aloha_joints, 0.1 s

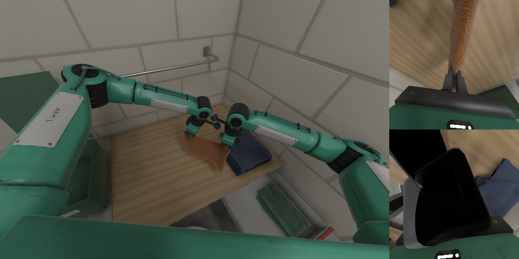R joints 66 36 -73 112 72 -96 5, 519 -118 1030, 2 4 -100, 92 -39 0, 8. L joints 97 15 -113 94 88 -81 -34, 583 54 1026, 9 24 -97, -92 39 1, 9. Torso joints 762. Base. Camera 137 6 1553, 68 5 -73, 7 -100 0
[1.697, 0.261, -1.972, 1.640, 1.528, -1.413, -0.597, 0.08, 1.149, 0.629, -1.283, 1.962, 1.253, -1.675, 0.089, 0.07, 0.762, 0.000, 0.000, 0.000]

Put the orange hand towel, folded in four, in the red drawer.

[1.697, 0.259, -1.973, 1.640, 1.527, -1.414, -0.596, 0.04, 1.149, 0.629, -1.283, 1.962, 1.254, -1.676, 0.089, 0.04, 0.762, 0.000, 0.000, -0.101]
